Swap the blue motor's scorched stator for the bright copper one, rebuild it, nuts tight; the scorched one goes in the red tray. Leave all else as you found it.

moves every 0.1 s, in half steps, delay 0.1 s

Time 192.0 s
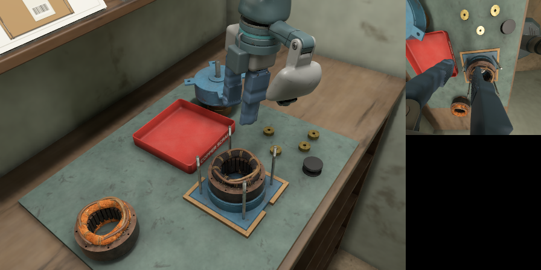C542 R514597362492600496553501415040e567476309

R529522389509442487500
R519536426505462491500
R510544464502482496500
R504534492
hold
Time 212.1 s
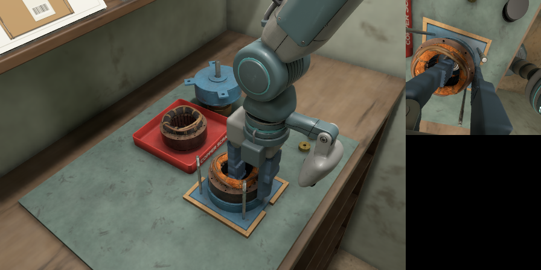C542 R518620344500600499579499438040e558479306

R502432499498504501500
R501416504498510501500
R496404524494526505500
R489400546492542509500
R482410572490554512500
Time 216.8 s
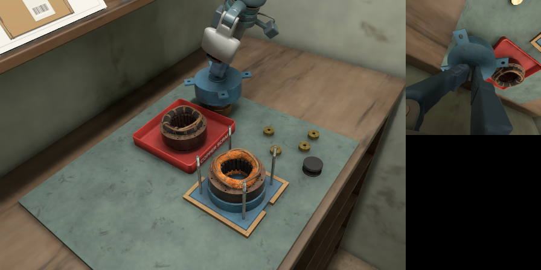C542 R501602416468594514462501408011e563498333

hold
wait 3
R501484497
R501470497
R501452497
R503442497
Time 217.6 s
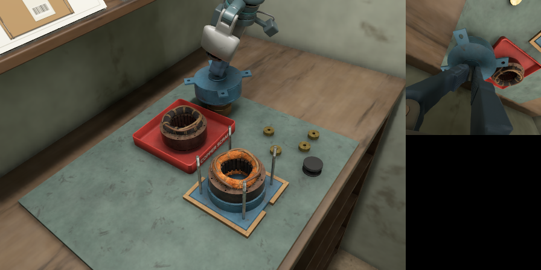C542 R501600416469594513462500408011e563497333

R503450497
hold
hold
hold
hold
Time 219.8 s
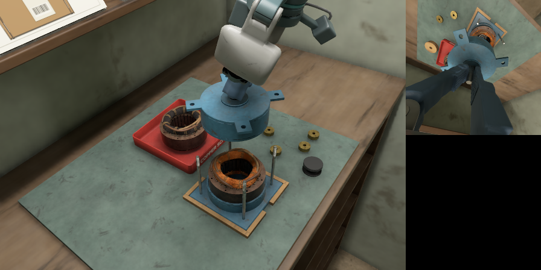C542 R507575354468594514461500408011e581463287

R503558486
R501554497500500500500
R503530497
hold
hold
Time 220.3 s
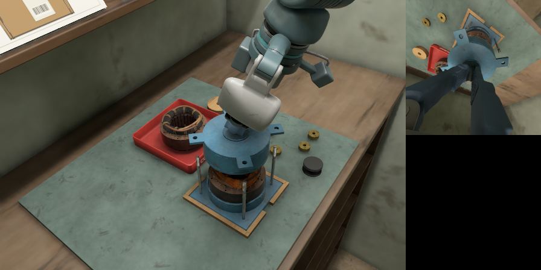C542 R507588351467594513460499408011e577465290

hold
hold
hold
hold
hold
R499498494511500495500
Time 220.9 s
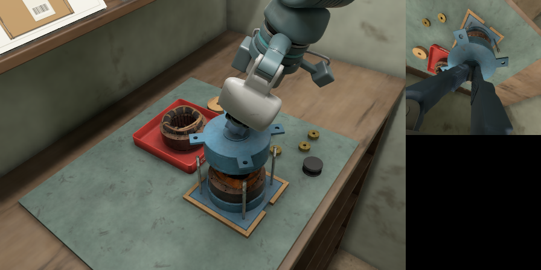C542 R507588351467594513461499408011e577465290

R495502489520500491500
R492506482522500491500
R493502483519500494500
R497500486
R498494490504498500500
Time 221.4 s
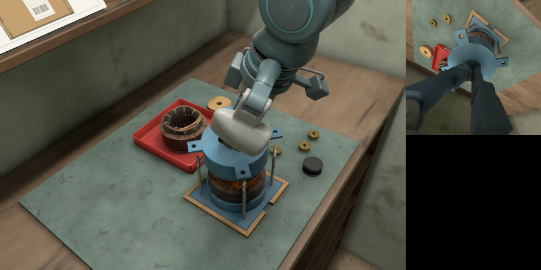C542 R506590349474593526461514409011e575464287

R501494491
R499494492
R499496492498500501500
R501500496494500502500
R504504499491500503500
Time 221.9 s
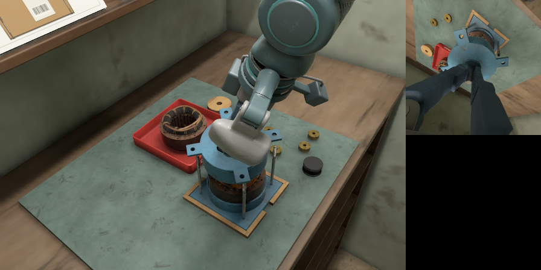C542 R505591348474592528461516409011e574464286

R505508502487500505500
R506514504485500506500
R504520505487500505500
R503526501
R501530497495500498500
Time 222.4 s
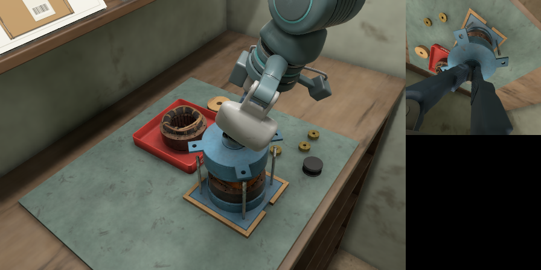C542 R506591350468593519461505408011e575465290

R502532499495500498500
R502534504491498499500
hold
hold
R497532497499500494500
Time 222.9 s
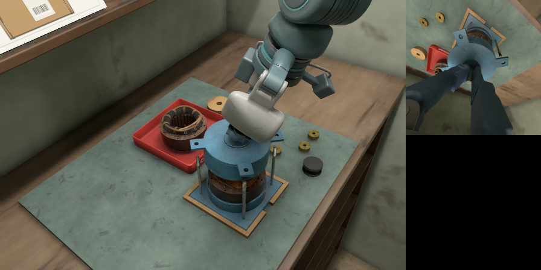C542 R507591351465593515461500408011e575466292

hold
hold
hold
hold
hold
hold
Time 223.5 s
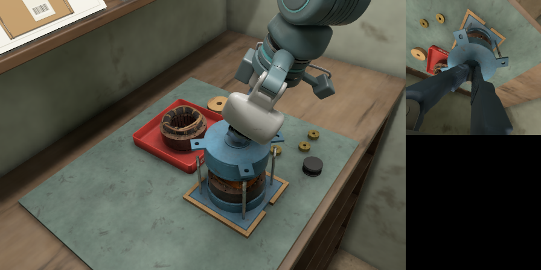C542 R507592350466593515461500408011e575466292

R496512500498500496500
R496496502
R498478501
R500464500
R504464498502500504500
hold
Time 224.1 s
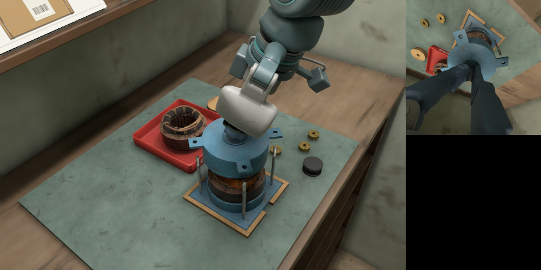C542 R506589351469594513461500408011e576465291

hold
hold
hold
hold
hold
hold
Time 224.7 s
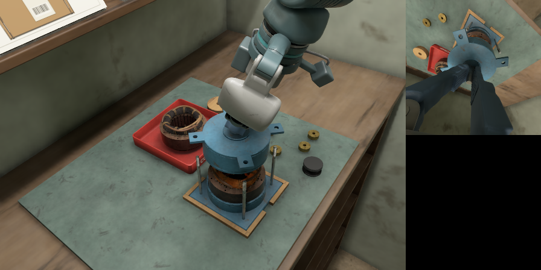C542 R507588351468594513461500408011e577465290

R499498492508502494500
R496504486516504487500
R494508481520502485500
R493506483518500490500
R495500489512500497500
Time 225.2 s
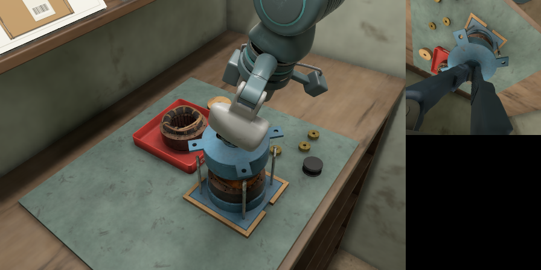C542 R506590349476594524460513409011e574465288

R499496492
R501492491
R500492489
R499494492
R500498496497500503500
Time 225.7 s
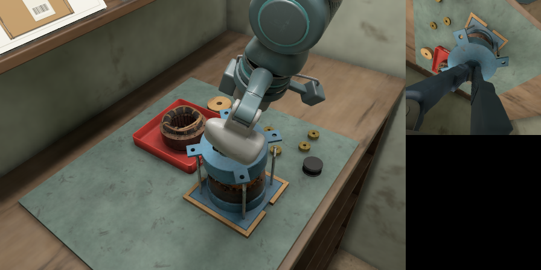C542 R505591348477594527459516410011e573465287

R504502500490500506500
R507504506486498508500
R506506504488498507500
R505506502489500505500
R504506500
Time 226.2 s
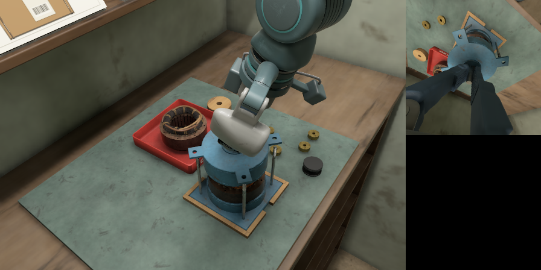C542 R506594349473594518460506409011e573466290

R502506499496500502500
R504504500497500503500
R506498504493500505500
hold
hold
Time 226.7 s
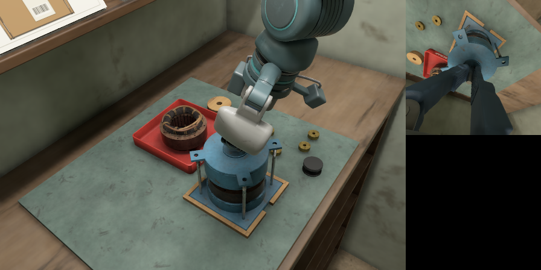C542 R506597350470595513460500409011e572467294

R503492497
hold
hold
R504492498500500500500
hold
hold
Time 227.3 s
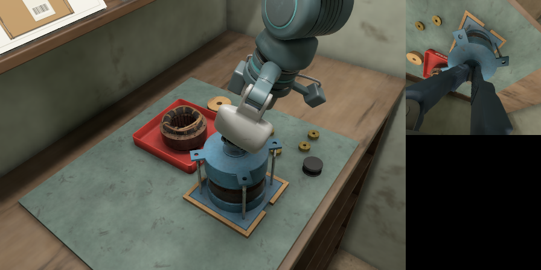C542 R507597351471595513459500409011e572468294

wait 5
R502490499501502502500
R503492501502504504500
R503498501502502504500
R503504501
R501508502
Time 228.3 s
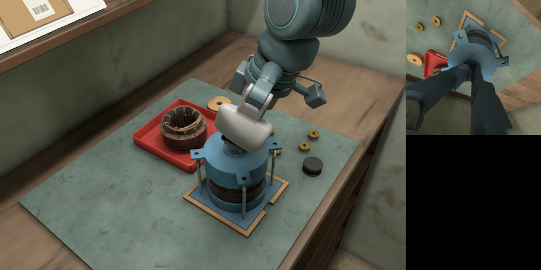C542 R507597351470594513458499409011e572468295

R500508500
R500506500
R500506500
R500506500
R500506500
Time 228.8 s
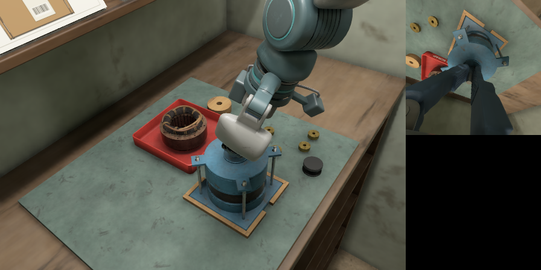C542 R507601351470594513458499409011e570469297

hold
hold
hold
R500500500501500502520
hold
hold
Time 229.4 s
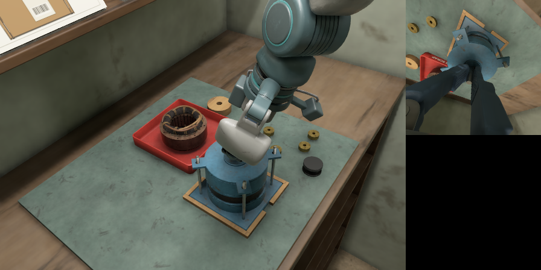C542 R507603351470594513458499409011e569470298

hold
hold
hold
hold
hold
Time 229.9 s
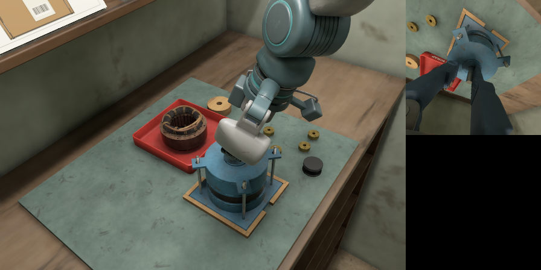C542 R506603351469594513458499409031e569470298

R503480496
R503458496
R502432495499494498500
R507420497498484496500
R533434516494464492500
R566460540493448488500
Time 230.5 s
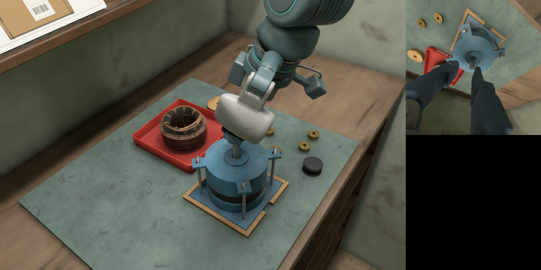C542 R506591351469594511463499407031e574466293

R591486560491440486500
R601500568492438483500
R604518567494436483500
R601534563496436480500
R593558558500436480500
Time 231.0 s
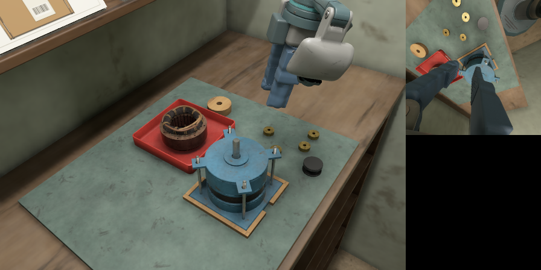C542 R527587365480598492512494401031e579469304

R582578555502436480500
R576590549503438480500
R573594547504440482500
R566592542506444483500
R557588538508452486500
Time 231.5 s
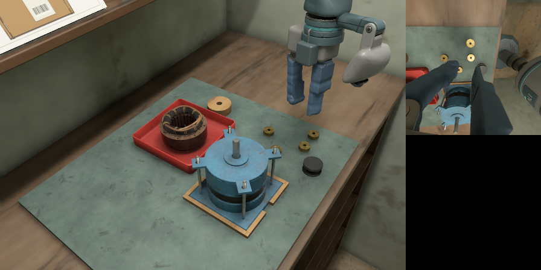C542 R547606380501599486561489421031e576481322

R536576522505470491500
R517562509504486496500
R504536499
hold
hold
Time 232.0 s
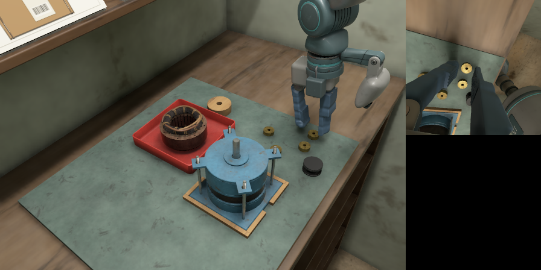C542 R555624386510599491577486437031e574490332

hold
hold
hold
R502498499
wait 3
R502512499
R502524499
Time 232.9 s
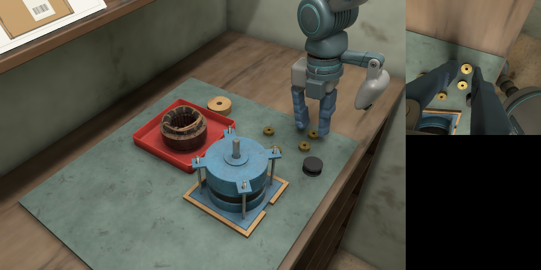C542 R555624386510599492577487437031e574490332

R502530499
R500522500
hold
R500502497
hold
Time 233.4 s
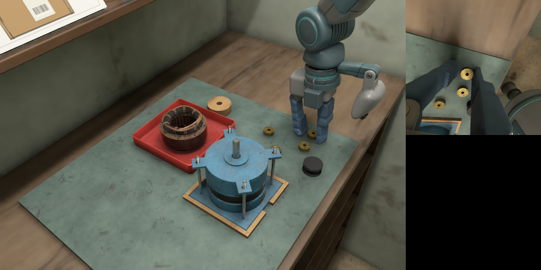C542 R555630386510599492577487437031e573494334

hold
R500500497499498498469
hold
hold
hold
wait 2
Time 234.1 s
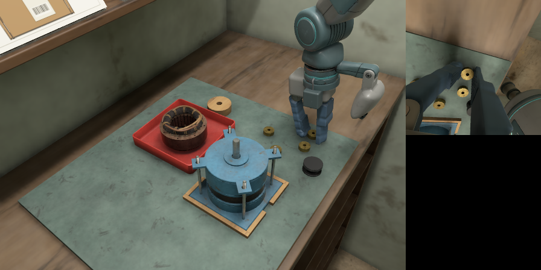C542 R555630386511599491577486438024e573494335

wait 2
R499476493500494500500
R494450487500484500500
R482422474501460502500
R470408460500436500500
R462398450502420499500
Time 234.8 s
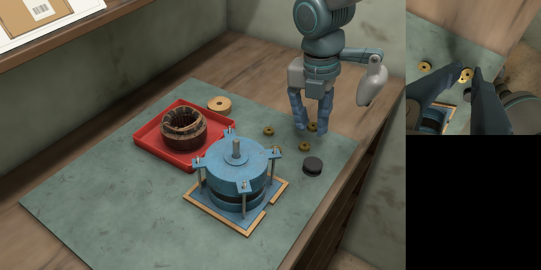C542 R553619383512599494588487454023e573488329

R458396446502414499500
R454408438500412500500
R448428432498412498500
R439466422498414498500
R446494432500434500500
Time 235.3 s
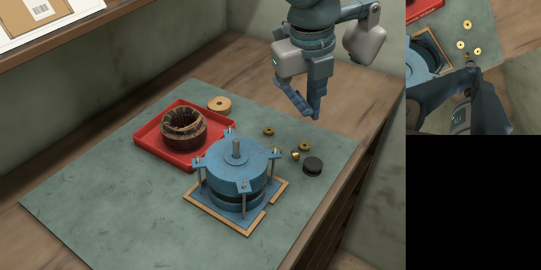C542 R541598368514599505595486527000e573473308

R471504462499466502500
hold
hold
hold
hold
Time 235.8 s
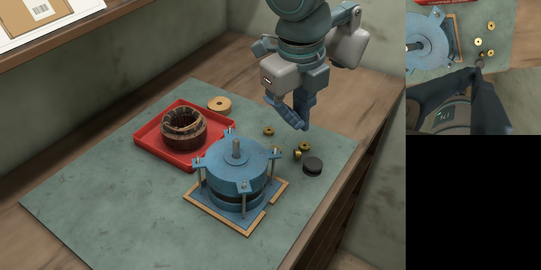C542 R535598362512599507587486548000e571471302

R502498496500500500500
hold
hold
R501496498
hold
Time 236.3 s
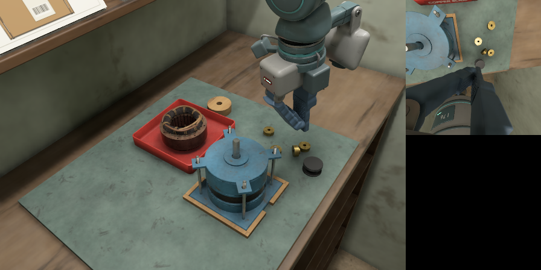C542 R535598361512599507587486548000e571471302

hold
R517502514500534500531
R535506533500570500500
R544518544500594500500
R540530542500600500500
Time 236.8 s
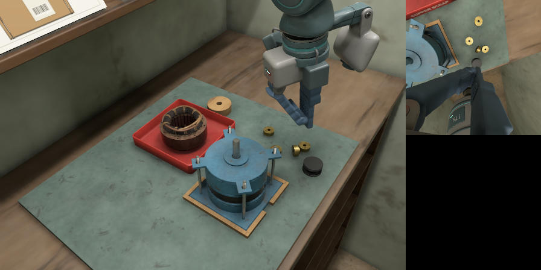C542 R539599366513599503597486519000e572472305

R535546534500602500500
R528558528500602500500
R525566522500600500500
R520570519500592500500
R515568511501564502500
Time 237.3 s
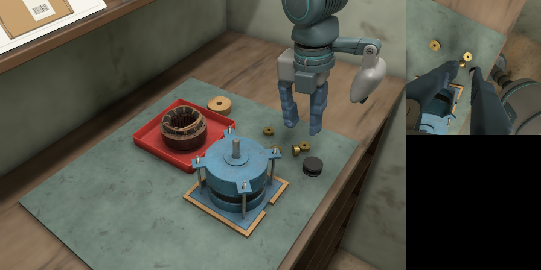C542 R547613374511599491576486437031e571481320

R507560504501532501500
R503536497
R500512497
hold
hold
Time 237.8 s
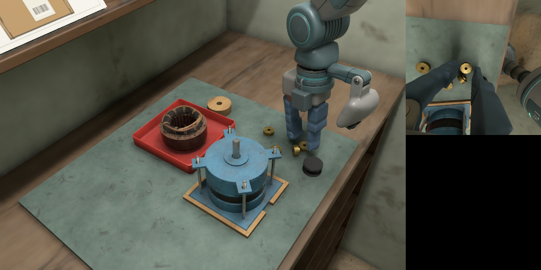C542 R548624376508599489561486422031e570488328

hold
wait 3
R501510498
R501524498
R500530500
R500522500
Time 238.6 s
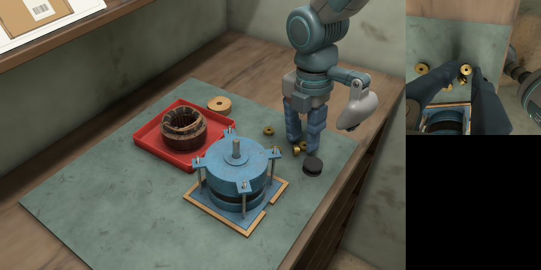C542 R548626376508599489561486422031e570489329

R501510498
hold
hold
R501500498500502500469
hold
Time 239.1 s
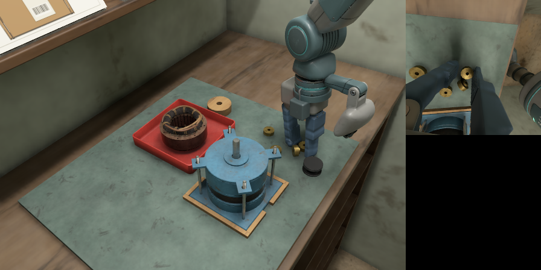C542 R548629376508599489561486422031e569491330

hold
hold
hold
hold
R502476497500494500500
R502448497500486500500
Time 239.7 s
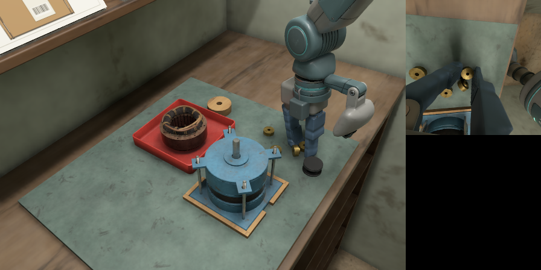C542 R548630376508599489560486421024e569491331

R501416498501464498500
R500400497501444498500
R497390494500428500500
R491392486500420500500
R476410465499416498500
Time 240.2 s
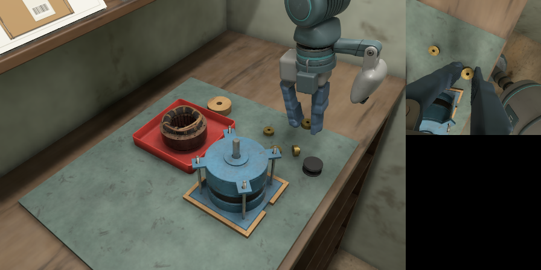C542 R547610376511599493584487448024e572481320

R456436445501416497500
R438468423499418498500
R427488412500418500500
R423500405500420500500
R424504405500422502500
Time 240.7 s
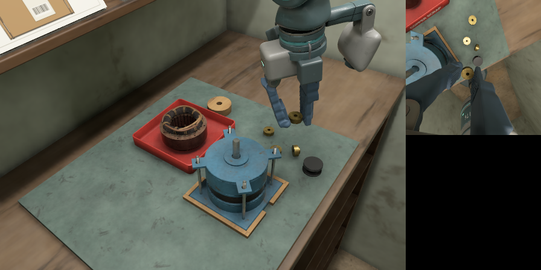C542 R536597362514599503597485518024e571471303

R424508405497424501500
R428510411497426501500
R441510426499440502500
R457506443499456501500
R479502468499476501500
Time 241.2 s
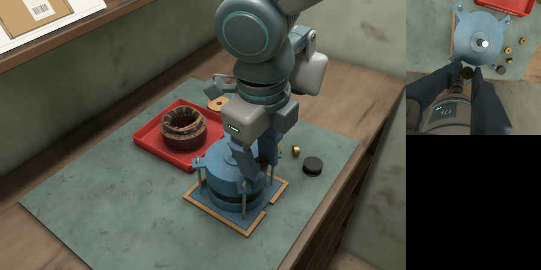C542 R517599340510599511566485573024e565469292

hold
hold
hold
hold
R500498497
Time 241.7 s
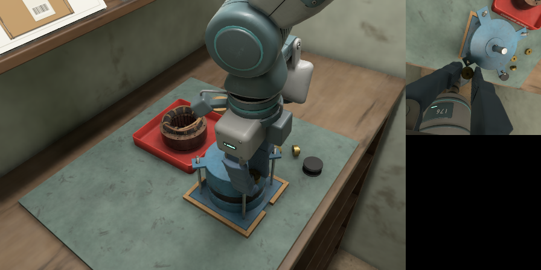C542 R515600336508599511558486580024e564469290

hold
R499500498
hold
R502498499
hold
hold
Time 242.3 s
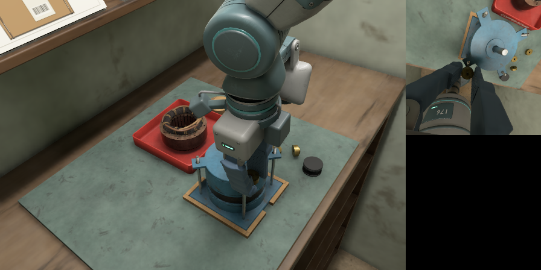C542 R514600336509599511558486580024e564469290

hold
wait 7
R492500506
R484502512
R487504510
R494506502
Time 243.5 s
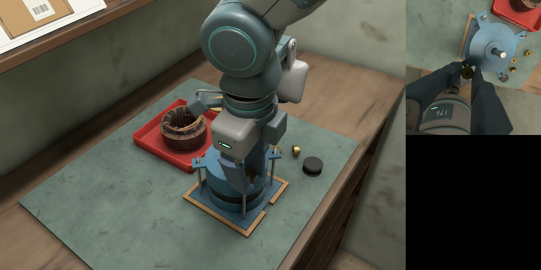C542 R513600338509599511558486580024e562470291

R500508497
R503508498501498502500
R503504498
R502500499
R500498497
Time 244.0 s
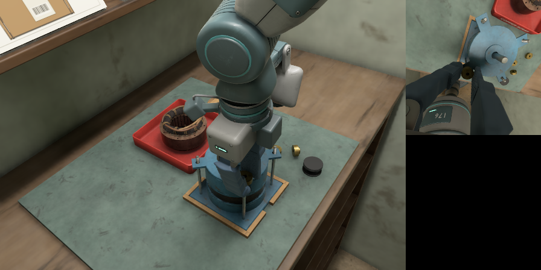C542 R512603338508599511558486580024e561471292

hold
hold
R502502499
R502508499
R502510499
R503506498500504500500
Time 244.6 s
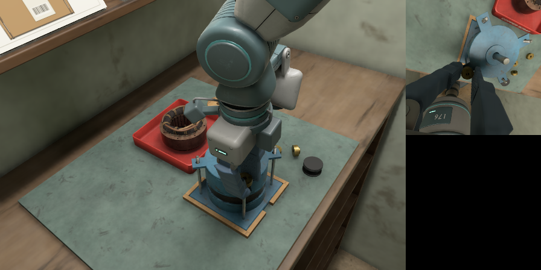C542 R512604338508599511558486580024e560472293

R505502496500524500500
R506498495500550500500
R508500491500582500500
R508500489499608501500
R506500487499622502500
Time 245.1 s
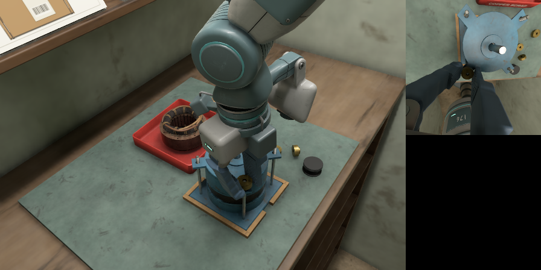C542 R513605337512599507586486550024e559473294

R504500486499626502500
R501500486500626500500
R498500486498626500500
R495500489498624500500
R493500490498624501500
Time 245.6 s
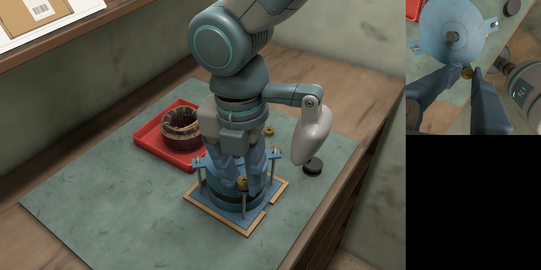C542 R512605333512599493584486447024e558474297

R492500493500626500500
R491500495500626500500
R490498497499626502500
R489498502500626502500
R492498504500626502500
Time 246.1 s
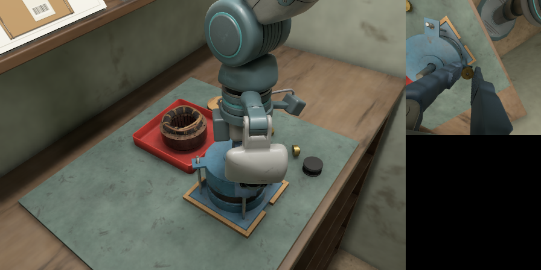C542 R509605332499599486492486401024e561473298

R493498506498624500500
R495498509498624501500
R496498511498626501500
R499498513499626502500
R502498513499624502500
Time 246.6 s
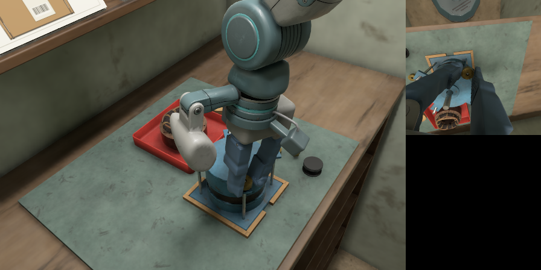C542 R507605334488599495408487462023e563471296

R505498512499620504500
R505498510500616504500
R507498509501612504500
R510498509501610502500
R511498507501610502500
